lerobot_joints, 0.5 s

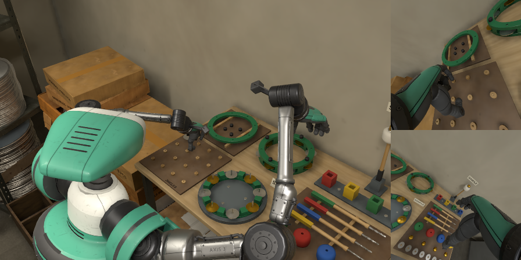R joints 132 59 -75 89 -94 98 -151, 536 -307 417, 0 0 -100, 100 0 0, 96, tips 15 -12 123, 21 106 124, 4 106 125, -13 107 122, -28 104 102. L joints 98 50 -91 102 49 -77 77, 610 209 68, 0 3 -100, -94 -33 -1, 32, tips 15 -15 108, 16 -80 109, 6 -43 74, -10 -40 66, -21 -39 59. Torso joints 173. Base. Camera -223 -769 1107, 52 61 -60, 73 -68 -6
{"right_j1.pos": 131.8, "right_j2.pos": 58.8, "right_j3.pos": -74.7, "right_j4.pos": 89.1, "right_j5.pos": -94.1, "right_j6.pos": 98.5, "right_j7.pos": -150.5, "right_grip.pos": 100, "right_thumb_x.pos": 15.0, "right_thumb_y.pos": -12.0, "right_thumb_z.pos": 123.1, "right_index_x.pos": 21.1, "right_index_y.pos": 105.6, "right_index_z.pos": 124.2, "right_middle_x.pos": 4.0, "right_middle_y.pos": 106.3, "right_middle_z.pos": 125.3, "right_ring_x.pos": -12.5, "right_ring_y.pos": 106.7, "right_ring_z.pos": 121.6, "right_little_x.pos": -28.1, "right_little_y.pos": 104.4, "right_little_z.pos": 102.2, "left_j1.pos": 98.0, "left_j2.pos": 49.7, "left_j3.pos": -91.0, "left_j4.pos": 102.1, "left_j5.pos": 49.0, "left_j6.pos": -77.2, "left_j7.pos": 76.9, "left_grip.pos": 33, "left_thumb_x.pos": 15.4, "left_thumb_y.pos": -14.7, "left_thumb_z.pos": 108.2, "left_index_x.pos": 16.0, "left_index_y.pos": -79.5, "left_index_z.pos": 109.0, "left_middle_x.pos": 6.4, "left_middle_y.pos": -43.3, "left_middle_z.pos": 73.9, "left_ring_x.pos": -9.7, "left_ring_y.pos": -40.1, "left_ring_z.pos": 65.9, "left_little_x.pos": -21.4, "left_little_y.pos": -38.8, "left_little_z.pos": 59.0, "t1.pos": 172.8, "forward.pos": 0.0, "left.pos": 0.0, "turn_left.pos": 0.0}

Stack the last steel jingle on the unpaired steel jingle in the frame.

{"right_j1.pos": 131.8, "right_j2.pos": 58.7, "right_j3.pos": -74.7, "right_j4.pos": 89.0, "right_j5.pos": -94.1, "right_j6.pos": 98.5, "right_j7.pos": -150.5, "right_grip.pos": 100, "right_thumb_x.pos": 14.9, "right_thumb_y.pos": -12.0, "right_thumb_z.pos": 123.1, "right_index_x.pos": 21.1, "right_index_y.pos": 105.6, "right_index_z.pos": 124.3, "right_middle_x.pos": 3.9, "right_middle_y.pos": 106.3, "right_middle_z.pos": 125.3, "right_ring_x.pos": -12.6, "right_ring_y.pos": 106.7, "right_ring_z.pos": 121.6, "right_little_x.pos": -28.2, "right_little_y.pos": 104.3, "right_little_z.pos": 102.2, "left_j1.pos": 95.3, "left_j2.pos": 55.3, "left_j3.pos": -89.2, "left_j4.pos": 88.0, "left_j5.pos": 53.5, "left_j6.pos": -64.2, "left_j7.pos": 60.9, "left_grip.pos": 33, "left_thumb_x.pos": 15.4, "left_thumb_y.pos": -14.1, "left_thumb_z.pos": 108.2, "left_index_x.pos": 16.0, "left_index_y.pos": -79.7, "left_index_z.pos": 109.1, "left_middle_x.pos": 6.4, "left_middle_y.pos": -43.6, "left_middle_z.pos": 73.7, "left_ring_x.pos": -9.7, "left_ring_y.pos": -40.0, "left_ring_z.pos": 65.9, "left_little_x.pos": -21.2, "left_little_y.pos": -38.8, "left_little_z.pos": 59.1, "t1.pos": 172.5, "forward.pos": 0.0, "left.pos": 0.0, "turn_left.pos": 0.0}
